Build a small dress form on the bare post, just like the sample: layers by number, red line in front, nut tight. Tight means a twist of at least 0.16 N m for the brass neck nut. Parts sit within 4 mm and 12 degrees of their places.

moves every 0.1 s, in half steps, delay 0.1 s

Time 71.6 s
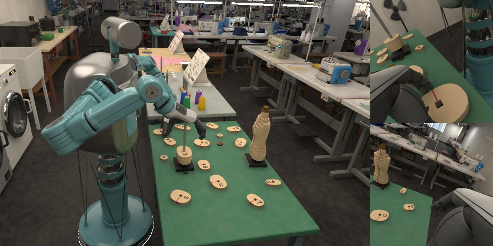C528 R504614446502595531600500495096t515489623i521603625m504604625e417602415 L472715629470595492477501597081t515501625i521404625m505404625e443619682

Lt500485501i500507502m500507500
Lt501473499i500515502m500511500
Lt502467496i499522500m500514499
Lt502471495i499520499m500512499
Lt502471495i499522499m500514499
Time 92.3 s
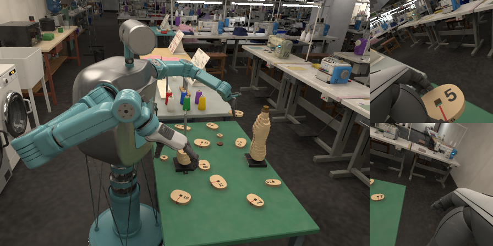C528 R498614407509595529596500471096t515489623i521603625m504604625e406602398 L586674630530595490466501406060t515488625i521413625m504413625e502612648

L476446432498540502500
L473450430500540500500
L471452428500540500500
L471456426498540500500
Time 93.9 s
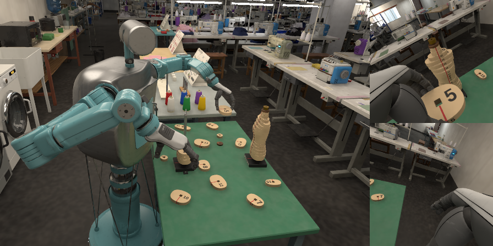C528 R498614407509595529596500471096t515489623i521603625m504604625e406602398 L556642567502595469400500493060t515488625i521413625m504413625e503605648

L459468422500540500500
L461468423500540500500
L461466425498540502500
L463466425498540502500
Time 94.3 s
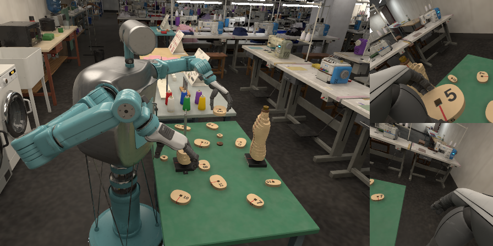C528 R498614407509595529596500471096t515489623i521603625m504604625e406602398 L547636551493595470402500521060t515488625i521413625m504413625e512605641

L465464429500538500500
L470464436500534500500
L477468447498528500500e531488462
L483474460498520500500e522484472
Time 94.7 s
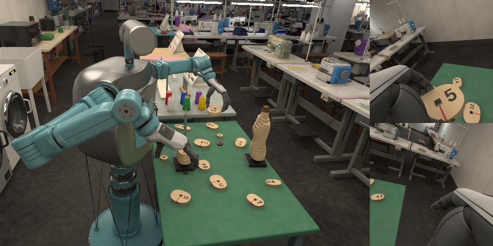C528 R498614407509595529596500471096t515489623i521603625m504604625e406602398 L540629537486595473411500545060t515488625i521413625m504413625e520604633

L491486479500512500500e512492483
L497494494
hold
L500500500
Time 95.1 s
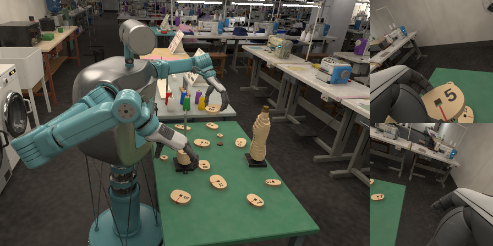C528 R498614407509595529596500471096t515489623i521603625m504604625e406602398 L539627535485595473413500549060t515488625i521413625m504413625e521602630

hold
B500499503
B499495511
B497489523
B496484535
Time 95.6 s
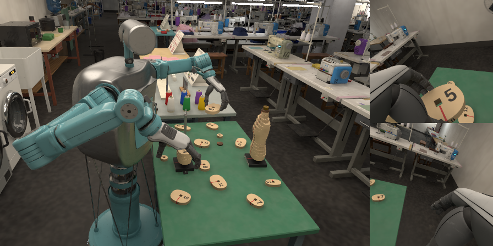C528 R501614408508595530597500475096t515489623i521603625m504604625e409602395 L538627537486595473411500546060t515488625i521413625m504413625e517603632

B495479546
B495474555
B494470563
B494467569
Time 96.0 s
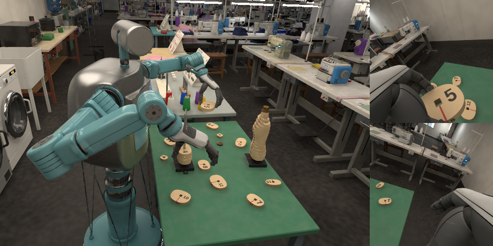C528 R515614412503595530600500491096t515489623i521603625m504604625e427602384 L531627545490595471405500531060t515488625i521413625m504413625e495603635

B494465574
B494464576
B493464576
B494465575
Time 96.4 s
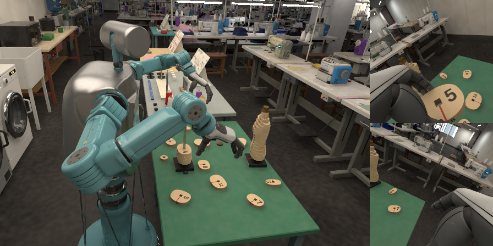C528 R534614421496595530599500513096t515489623i521603625m504604625e454602374 L519627553497595469400500509060t515488625i521413625m504413625e464603633

B494467572
B494470566
B495473559
B496476550
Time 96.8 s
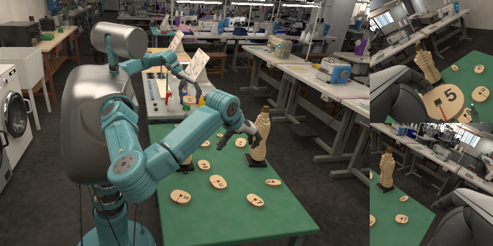C528 R549614432490595529594500533096t515489623i521603625m504604625e480602370 L507627559504595469401500489060t515488625i521413625m504413625e437603627

B496481540
B497487529
B498492518
hold
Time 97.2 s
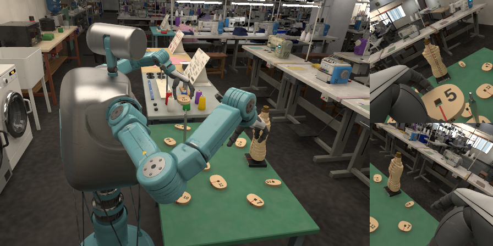C528 R555614439487595528591500542096t515489623i521603625m504604625e492602370 L501627561506595470402500479060t515488625i521413625m504413625e425603621

hold
hold
hold
hold
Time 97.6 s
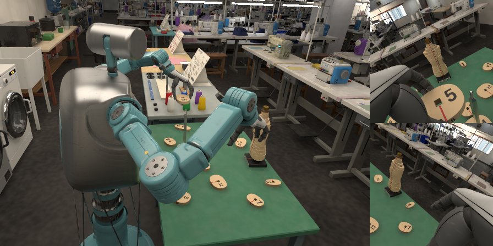C528 R555614439487595528591500542096t515489623i521603625m504604625e492602370 L501627561506595470402500479060t515488625i521413625m504413625e425603621

L507500473
L515502447500502500500
L518504434
L516504436500502500500
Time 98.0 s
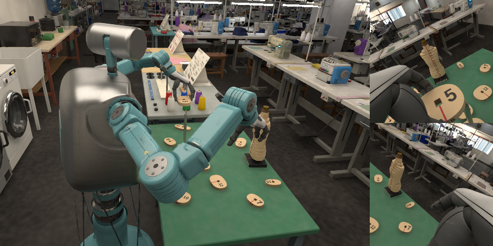C528 R555614439487595528591500542096t515489623i521603625m504604625e492602370 L504627553506595470402500480060t515488625i521413625m504413625e434603619

L512504449
L508506465
L504512482
L501516490
